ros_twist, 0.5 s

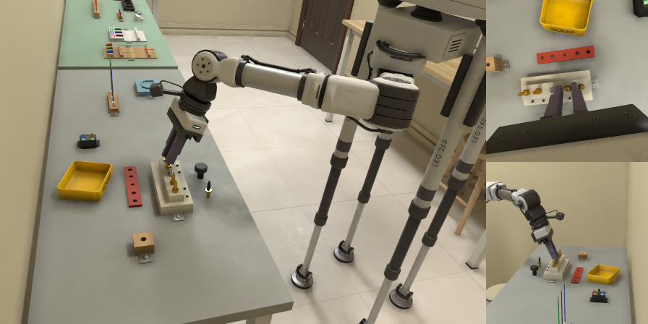R 816 -167 76, 37 -11 -92, -28 -96 0, 17. Camera 1245 510 590, -59 -60 -54, -76 64 11

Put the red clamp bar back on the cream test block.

twist: {linear: {x: 0.026, y: -0.009, z: 0.053}, angular: {x: -0.46, y: 0.26, z: 1.40}}
gripper: {position: 0.042}
